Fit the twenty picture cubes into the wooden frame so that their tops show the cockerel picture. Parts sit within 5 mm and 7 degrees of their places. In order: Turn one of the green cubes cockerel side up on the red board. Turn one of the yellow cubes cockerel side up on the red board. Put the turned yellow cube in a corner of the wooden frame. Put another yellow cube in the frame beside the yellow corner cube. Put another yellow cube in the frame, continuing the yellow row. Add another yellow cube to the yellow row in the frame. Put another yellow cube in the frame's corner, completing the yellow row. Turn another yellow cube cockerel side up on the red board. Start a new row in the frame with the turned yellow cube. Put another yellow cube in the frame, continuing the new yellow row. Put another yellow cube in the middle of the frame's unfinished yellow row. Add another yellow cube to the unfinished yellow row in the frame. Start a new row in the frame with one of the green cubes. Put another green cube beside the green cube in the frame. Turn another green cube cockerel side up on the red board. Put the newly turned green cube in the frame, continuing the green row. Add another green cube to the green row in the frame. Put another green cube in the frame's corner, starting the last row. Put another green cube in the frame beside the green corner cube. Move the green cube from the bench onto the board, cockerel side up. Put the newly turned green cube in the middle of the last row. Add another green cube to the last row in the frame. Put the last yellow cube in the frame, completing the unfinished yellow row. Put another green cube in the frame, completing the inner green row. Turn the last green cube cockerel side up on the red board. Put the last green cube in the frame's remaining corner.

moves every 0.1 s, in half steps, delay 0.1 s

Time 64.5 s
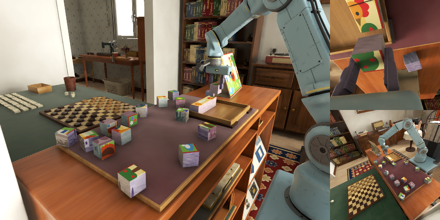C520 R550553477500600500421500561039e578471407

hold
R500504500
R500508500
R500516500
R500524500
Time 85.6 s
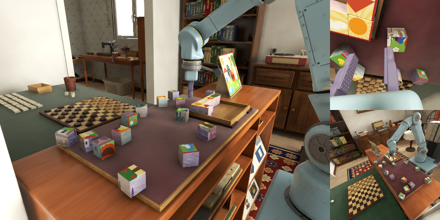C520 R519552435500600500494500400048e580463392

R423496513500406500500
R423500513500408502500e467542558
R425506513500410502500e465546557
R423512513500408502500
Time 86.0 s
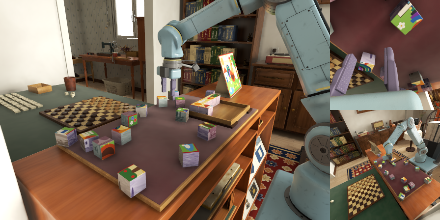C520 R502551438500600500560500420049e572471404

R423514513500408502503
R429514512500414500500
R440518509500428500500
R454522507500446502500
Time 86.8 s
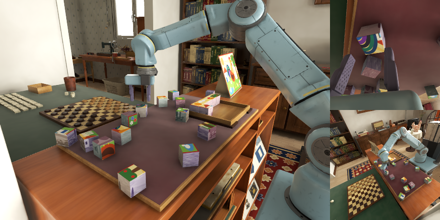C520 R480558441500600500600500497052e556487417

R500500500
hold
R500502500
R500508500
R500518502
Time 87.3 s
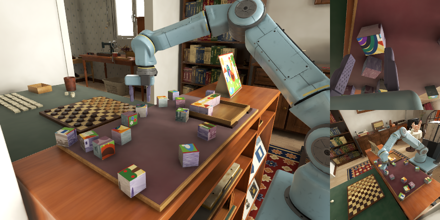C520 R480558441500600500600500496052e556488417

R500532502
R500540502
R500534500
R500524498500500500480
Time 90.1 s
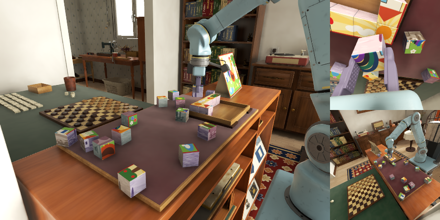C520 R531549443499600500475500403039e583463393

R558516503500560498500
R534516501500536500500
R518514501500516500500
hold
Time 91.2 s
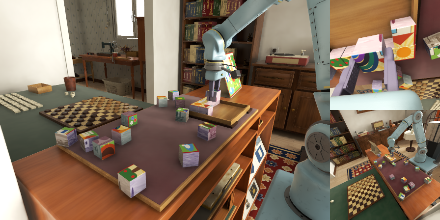C520 R542554443500600500439500421039e587461389

R502532500
R500538500
R498538500
R496534501
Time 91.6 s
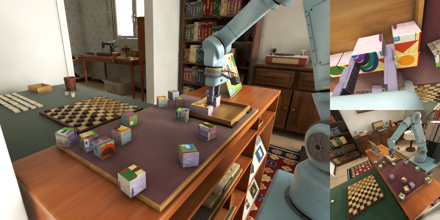C520 R543560443500600500439500421039e586462392

R495526503
R498516502
R500508502500500500510
R500502502500500500507
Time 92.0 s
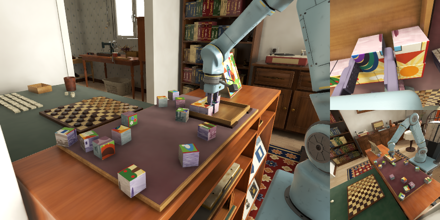C520 R542566443500600500439500421039e585464396

hold
hold
hold
hold
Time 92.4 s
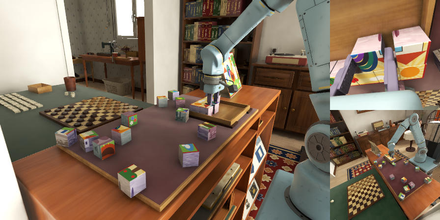C520 R542566444500600500439500421046e585464396

R498500498
R498498498
R498490500
R500480500
R500466500
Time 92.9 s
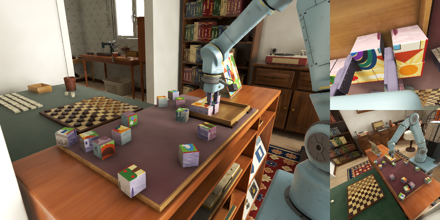C520 R541565444500600500439500421046e585464396

R496452497500502500500
R476450484500514500500
R450458468500526500500
R424468452500540498500
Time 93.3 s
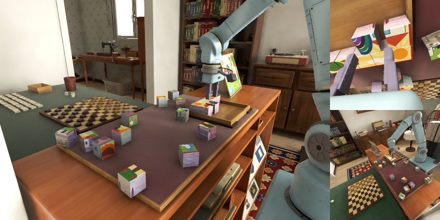C520 R539556442500600500435500424046e585461390

R408478442498552498503
R398484438498556500500
R396486436500556500500
R395490434500556500500e454512499
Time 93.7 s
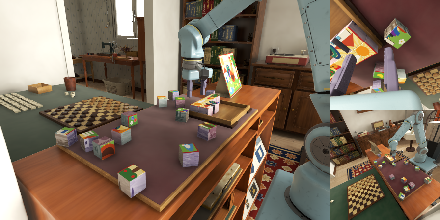C520 R520550430500600500413500451049e577461386

R397494434500556500500
R398500436500558500500
R397508434498558502500
R396514436498558502503
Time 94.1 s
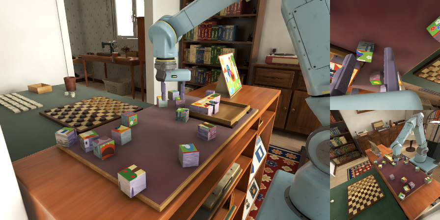C520 R495549414501600500400501498049e565464385

R396516436500556500500
R398518436500556500500
R404520441500554500500
R421524450500544500500
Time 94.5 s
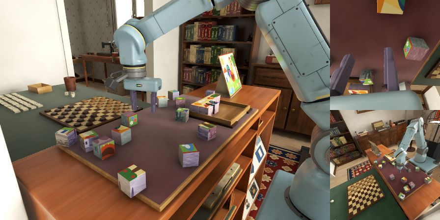C520 R472553400500600500408500540052e548471383

R441526463500532500500
R468520481500518502500
R485516492500508502500
hold
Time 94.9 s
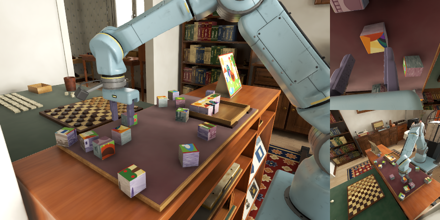C520 R461558393500600500418500558052e536477379

hold
R500500500
hold
R500502500
R500508502
R497518504e494508511
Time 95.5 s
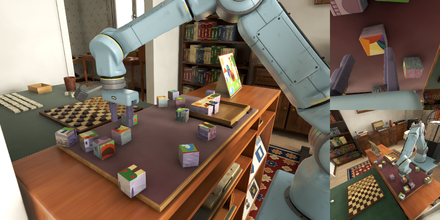C520 R461558393500600500419500558052e536478379

R495532503e490512515
R497540504
R498534502
R500524500500500500480
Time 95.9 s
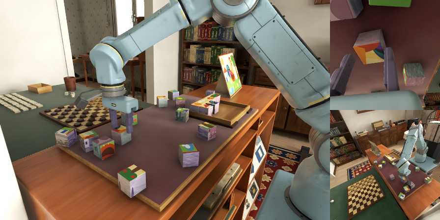C520 R460565393500600500419500558052e534480382

R502512498
hold
hold
hold
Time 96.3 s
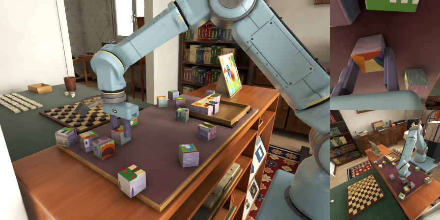C520 R460568393500600500418500558039e533481382

R500490500
R500478500500500500490
R502462498
R504450501500498500500
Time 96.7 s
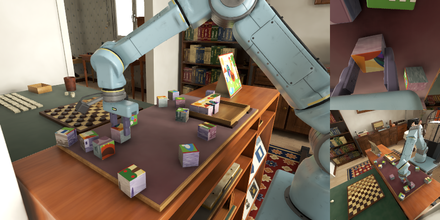C520 R460566393500600500419500558039e534480382

R520446513500490500500
R542450531500480500500
R570462547500468500500
R588472558500458500500
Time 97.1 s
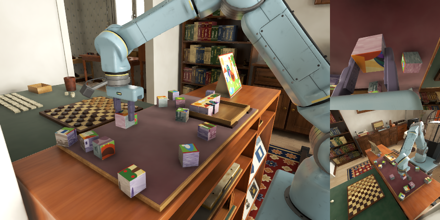C520 R465555396500600500414500551039e540475381

R595478565500452500500
R601480570500450500500
R601482568500452498500e575474513
R601484566500452498500
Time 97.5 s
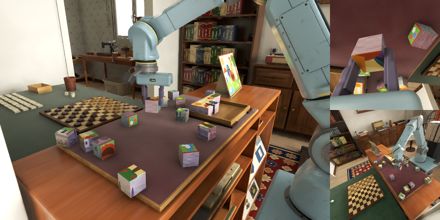C520 R486549410499600500402499519039e557467384

R601488570500450500500
R599492567500450500500
R601500568500450500500
R601504568502450500500
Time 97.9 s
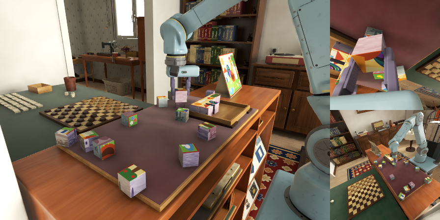C520 R508547425500600500402500481039e572462386

R601508570502450500500
R601510568500450500500
R599510567500452498500
R595510565502454498500e541504522
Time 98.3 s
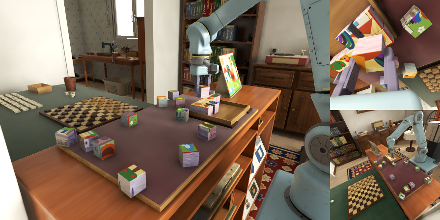C520 R531548440499600500416499446039e582461388

R581514555502460500500
R564518544500468500500
R539516526500480500500
R518512513
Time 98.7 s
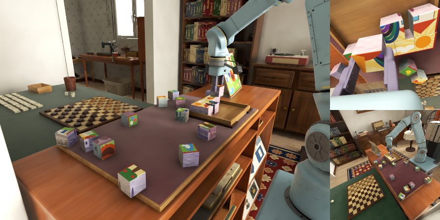C520 R549551452500600500436500423039e589462393

R506508503500498500500
hold
hold
hold
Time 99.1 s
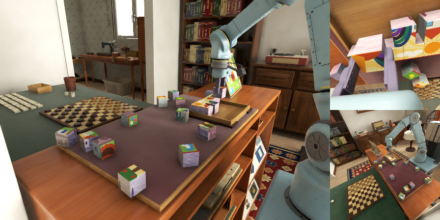C520 R551553454500600500439500421039e590463394

R500504500
R500512500
R500528500
R500540498
R498544500
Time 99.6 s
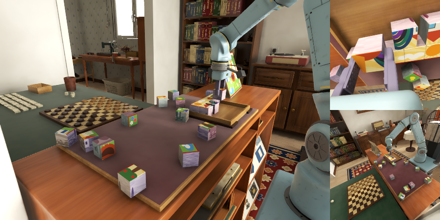C520 R551557454500600500439500421039e590464396

R496540501
R492530499
R489516492
R490506488
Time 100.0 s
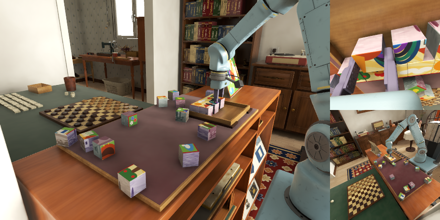C520 R550565454500600499439499421039e588466400

R488502486
R490500488
R493500491
hold
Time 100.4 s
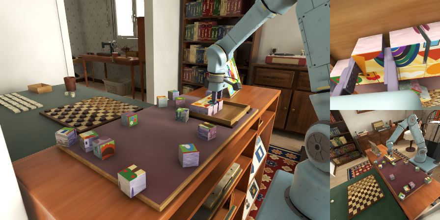C520 R548566451500600500439500421039e587466399

hold
R502500502
R502502502500500500510
R500502502500500500507
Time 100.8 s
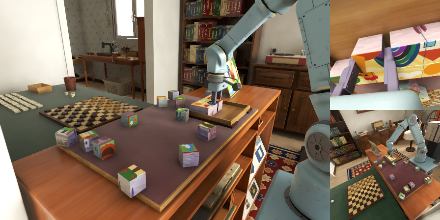C520 R548566451500600500439500421039e587466399

R500500500
hold
hold
hold
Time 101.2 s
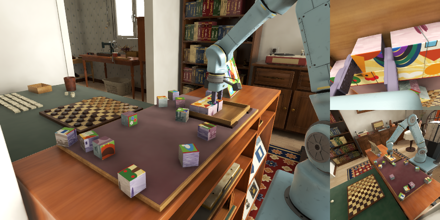C520 R548566451500600500439500421046e587466399

hold
R498496500
R498488500
R500480498
R500464500
R496450501500504500500
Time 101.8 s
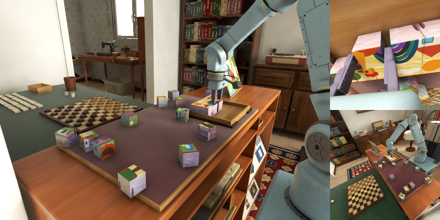C520 R548564451500600500439500421046e587465398

R478450509500524500500
R459460520500548500500
R437474529500572498500
R424484535498588500503
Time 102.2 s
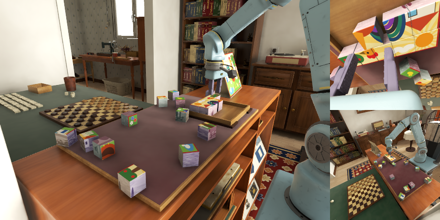C520 R543554453500600500425500434046e585464395

R419490539498594500500
R421492539500596500500e446530536
R420496537500594500500
R424502537500592500500
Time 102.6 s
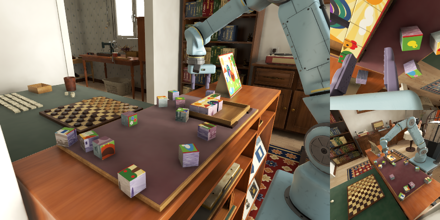C520 R526550461500600500400500497049e574469402

R420508537500594500500
R422512535500592500503
R424514537500592500500
R426516535500588500500
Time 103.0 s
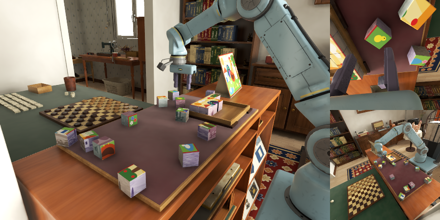C520 R509552469500600500423500563049e558479408

R437520529500574500500
R452526523500558500500
R474522514500534502500
R489516506500516502500
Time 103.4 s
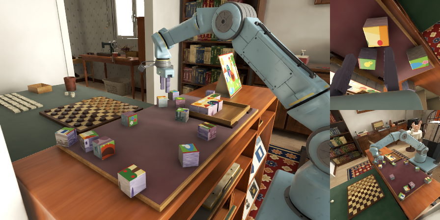C520 R495556475501600500469501595050e545491413

R498508502
hold
hold
hold
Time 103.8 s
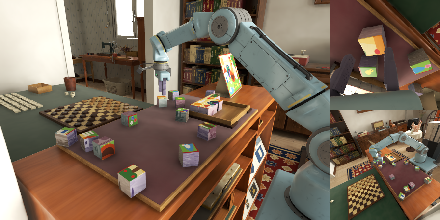C520 R493558476500600499476501597052e543493414

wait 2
R500508500
R500518502
R500532502
R500540502500498500500e502510510
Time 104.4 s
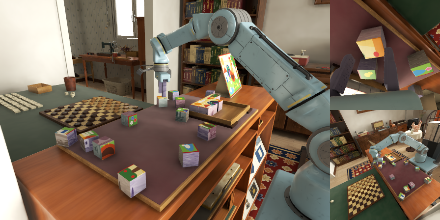C520 R493561476500600500475500597052e543493414

R500534502
R500526500502500500480
R501514496
hold
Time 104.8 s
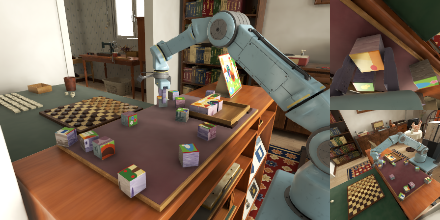C520 R493568476500600500475500597043e543495416

R502500498
hold
hold
R500500500498500500490
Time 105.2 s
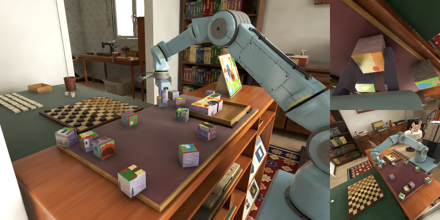C520 R493568476500600500475500597039e543494415

hold
hold
R500488500
R500476500
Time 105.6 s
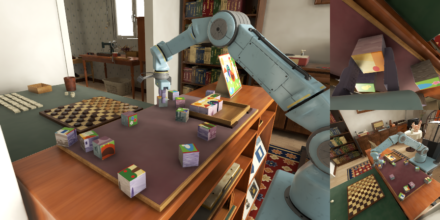C520 R493568476500600500475500597039e543495415

R500458500
R502446500500496500500
R521444495502478500500
R544450490502456500500
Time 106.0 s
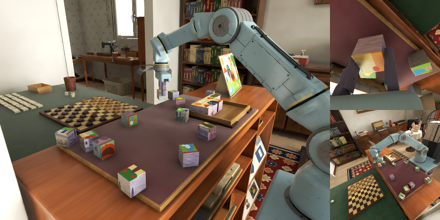C520 R494558476500600500471500596039e544492414

R569462484500434500500
R584474480500416500500
R592478477500408500500
R592482477500406498500
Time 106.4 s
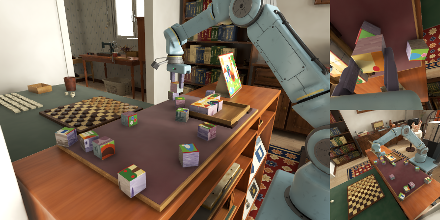C520 R510551472499600500426499568039e556481410

R592486479500406498500e578458481
R590492479500408500500
R590498479500408500500
R592504477500406500500
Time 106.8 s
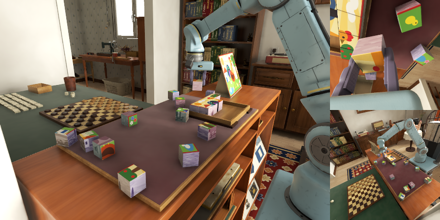C520 R527548468500600500401500512039e573471406

R590506479500408500500
R586508480500412500500
R576512481500424498500
R561516487500438498500
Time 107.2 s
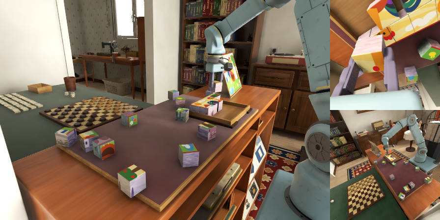C520 R550550463500600500420500439039e586466400

R538516491500460500500
R519512495500480500500
R505506497
R502502500500498500500
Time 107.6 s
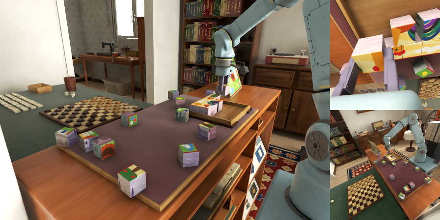C520 R557553461500600500439500421039e591464398

hold
R500500500
hold
R500504500
R500512500
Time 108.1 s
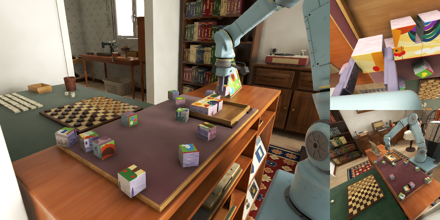C520 R557553461500600500439500421039e591464398

R502526498
R502536498
R500542500
R498542502
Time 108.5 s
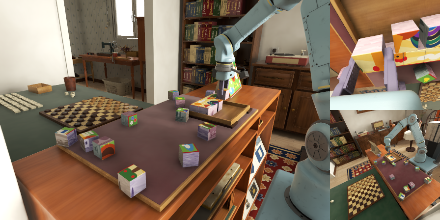C520 R557558461500600500439500421039e591465400

R494532499e501512518
R491522495
R489510492
R490504488
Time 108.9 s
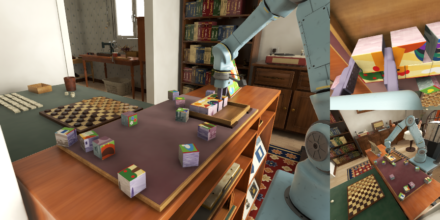C520 R556566461500600500439500421039e591468404

R490500488
R491500491
hold
R500500500
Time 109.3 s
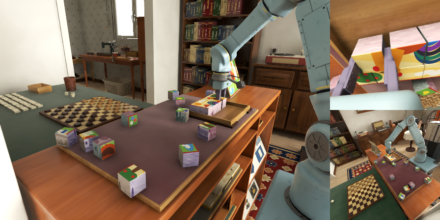C520 R554566459500600500439500421039e590467403

R502500502
R502502502500500500510
R502502502500500500507
R500500502
